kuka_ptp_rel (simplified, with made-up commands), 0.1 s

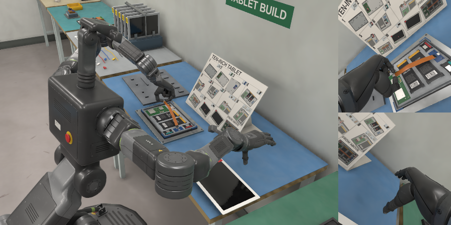R joints 52 108 -53 121 -138 25 -121, 475 -480 105, 41 -8 -91, 91 -4 42, 96, tips 15 -12 123, 21 106 124, 4 106 125, -13 107 122, -28 104 102. L joints 124 29 -108 119 76 -68 80, 454 42 83, -12 4 -99, -96 24 13, 4, tips 17 -33 106, 18 -59 108, 6 -44 68, -10 -42 60, -21 -41 54. Torso joints 176. Base. Camera -371 -975 878, 54 64 -55, 77 -64 1

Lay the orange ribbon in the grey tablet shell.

L: PTP_REL {A1 -0.50, A2 0.28, A3 -0.38, A4 0.23, A5 -0.83, A6 0.27, A7 0.20}
L: GRIP(1.1)
